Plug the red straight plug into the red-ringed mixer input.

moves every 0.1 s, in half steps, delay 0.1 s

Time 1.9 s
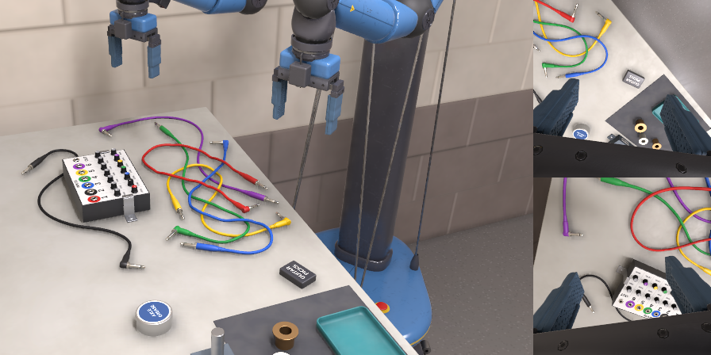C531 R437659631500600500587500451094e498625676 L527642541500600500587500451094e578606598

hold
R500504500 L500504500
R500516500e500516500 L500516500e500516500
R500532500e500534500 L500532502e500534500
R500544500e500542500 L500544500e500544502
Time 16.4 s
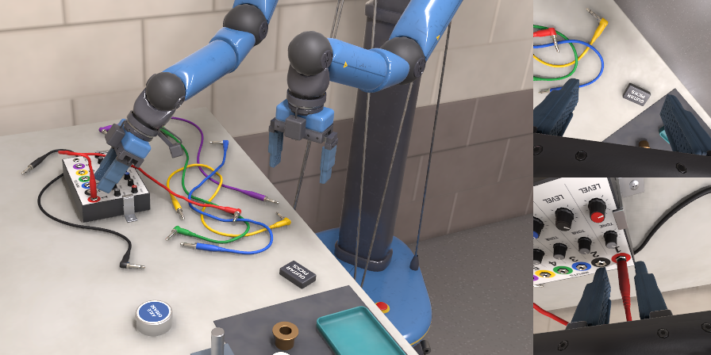C531 R431690561446581479536500407030e500636645 L527667541500600500587500451094e578631598

R545454516
R541458515
R527468512
R518480506
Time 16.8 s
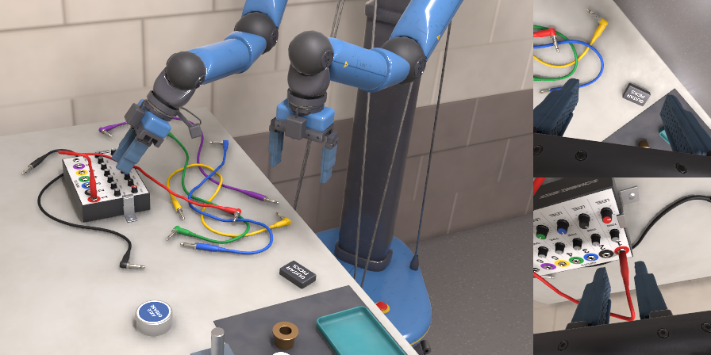C531 R441680565446581479536500407030e505640650 L527667541500600500587500451094e578631598

R509492502
R502498501
hold
hold
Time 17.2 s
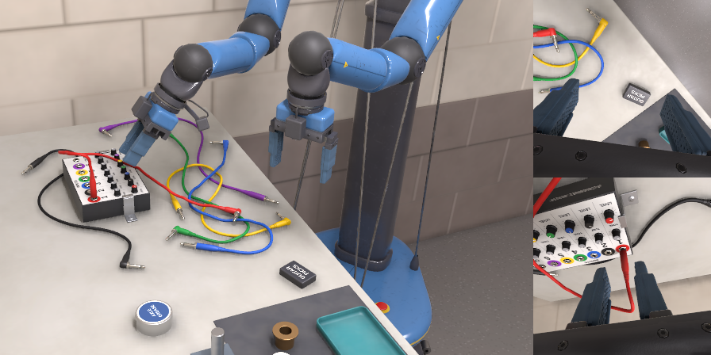C531 R442678565446581479536500407030e505641650 L527667541500600500587500451094e578631598

hold
hold
hold
hold
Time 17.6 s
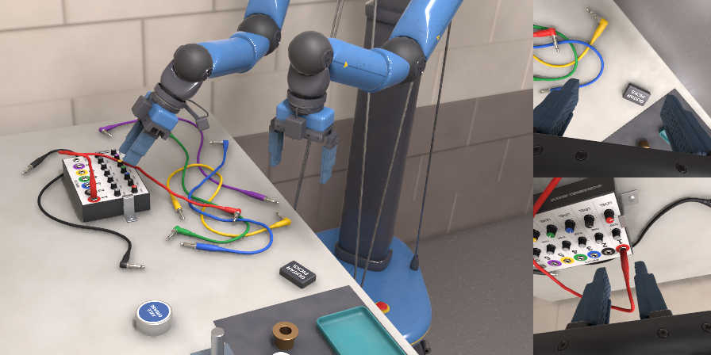C531 R442678565446581480536500407030e505641650 L527667541500600500587500451094e578631598

hold
hold
hold
hold
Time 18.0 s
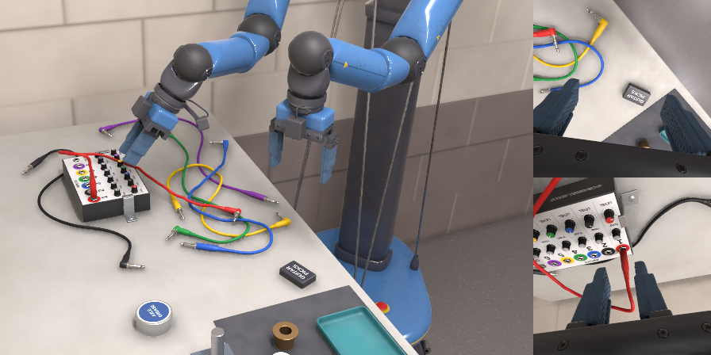C531 R442678565446581480536500407030e505641650 L527667541500600500587500451094e578631598

done
